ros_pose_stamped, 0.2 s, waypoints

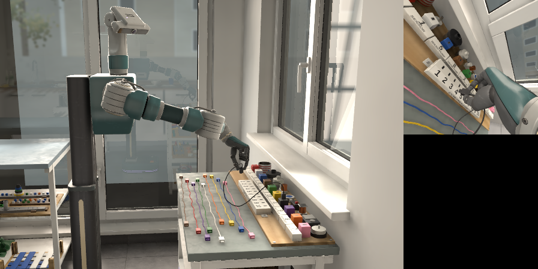R 562 114 928, 1 -42 -91, 100 2 0, 5, tips 18 33 124, 16 60 125, 7 45 64, -10 43 57, -22 42 51. Base. Camera 187 -1615 1434, 11 97 -20, 99 -11 1
pose: {position: {x: 0.5617, y: 0.1139, z: 0.9279}, orientation: {x: 0.685, y: 0.696, z: -0.152, w: 0.154}}
gripper: {position: 0.0050}
thumb: {thumb_x: 0.0177, thumb_y: 0.0326, thumb_z: 0.1241}
index: {index_x: 0.0155, index_y: 0.0604, index_z: 0.1252}
middle: {middle_x: 0.0069, middle_y: 0.0449, middle_z: 0.0636}
ring: {ring_x: -0.0099, ring_y: 0.0429, ring_z: 0.0565}
little: {little_x: -0.0217, little_y: 0.0417, little_z: 0.0513}
base: {forward: 0.0000, left: 0.0000, turn_left: 0.000}

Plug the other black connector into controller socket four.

pose: {position: {x: 0.6122, y: 0.0763, z: 0.8794}, orientation: {x: 0.675, y: 0.686, z: -0.189, w: 0.194}}
gripper: {position: 0.0000}
thumb: {thumb_x: 0.0182, thumb_y: 0.0444, thumb_z: 0.1211}
index: {index_x: 0.0170, index_y: 0.0490, index_z: 0.1219}
middle: {middle_x: 0.0068, middle_y: 0.0451, middle_z: 0.0629}
ring: {ring_x: -0.0102, ring_y: 0.0426, ring_z: 0.0562}
little: {little_x: -0.0211, little_y: 0.0410, little_z: 0.0514}
base: {forward: 0.0000, left: -0.0005, turn_left: 0.000}
